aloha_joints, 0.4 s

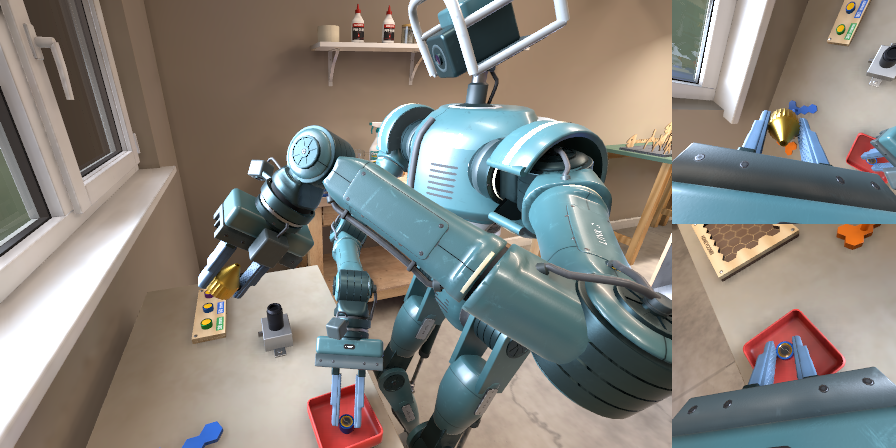R joints 39 -9 -72 80 -152 56 8, 387 258 30, 26 64 -72, 93 -37 0, 24. L joints 76 53 -60 113 -116 80 150, 540 205 284, 61 -17 -77, -79 -14 -60, 38. Torso joints 462. Base. Camera 501 592 526, -26 -88 -41, -96 29 -1
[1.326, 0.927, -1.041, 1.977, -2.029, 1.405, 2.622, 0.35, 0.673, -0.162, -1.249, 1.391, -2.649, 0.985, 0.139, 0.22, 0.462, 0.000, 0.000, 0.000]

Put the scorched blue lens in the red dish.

[1.328, 0.927, -1.041, 1.978, -2.029, 1.406, 2.623, 0.00, 0.672, -0.163, -1.248, 1.385, -2.639, 0.983, 0.135, 0.39, 0.462, 0.000, 0.000, 0.000]
